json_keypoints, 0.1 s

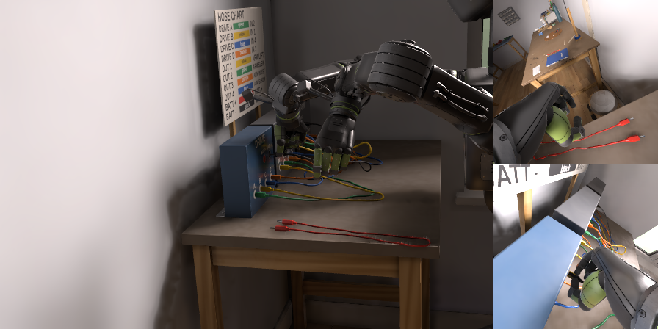R 559 -7 106, 15 5 -99, 2 -100 -4, 1, tips 18 34 106, 19 56 108, 7 45 63, -10 43 56, -22 42 51. L 397 285 138, 24 0 -97, 1 -100 0, 9, tips 18 -30 106, 18 -65 108, 7 -43 74, -10 -40 66, -22 -39 59. Base. Camera 137 1486 504, 32 -91 -26, -95 -31 -7
{"right": {"points": [541.4, -12.4, 224.2, 558.7, 3.5, 106.0, 559.0, -17.1, 105.1], "thumb": [18.1, 34.4, 106.1], "index": [18.5, 55.5, 108.3], "middle": [6.5, 44.6, 62.9], "ring": [-10.3, 43.0, 55.8], "little": [-21.9, 41.8, 51.3]}, "left": {"points": [368.8, 285.6, 254.1, 397.6, 270.6, 137.6, 397.4, 299.8, 137.5], "thumb": [17.6, -29.7, 106.3], "index": [17.5, -64.5, 107.9], "middle": [6.7, -43.4, 73.7], "ring": [-10.0, -40.5, 65.6], "little": [-21.6, -38.8, 59.3]}, "base": [0.0, 0.0, 0.000]}

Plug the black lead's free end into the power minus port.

{"right": {"points": [545.2, -12.7, 224.3, 563.2, 2.9, 106.3, 563.5, -17.1, 105.4], "thumb": [19.1, 48.5, 98.1], "index": [21.4, 41.9, 99.2], "middle": [6.5, 44.6, 62.8], "ring": [-10.6, 43.4, 55.5], "little": [-21.3, 41.3, 51.7]}, "left": {"points": [368.8, 285.4, 254.2, 397.4, 270.2, 137.7, 397.2, 299.8, 137.6], "thumb": [17.1, -30.1, 106.4], "index": [17.5, -64.1, 107.2], "middle": [6.6, -43.4, 73.8], "ring": [-10.0, -40.5, 65.8], "little": [-21.4, -38.8, 59.3]}, "base": [0.2, 0.0, 0.001]}
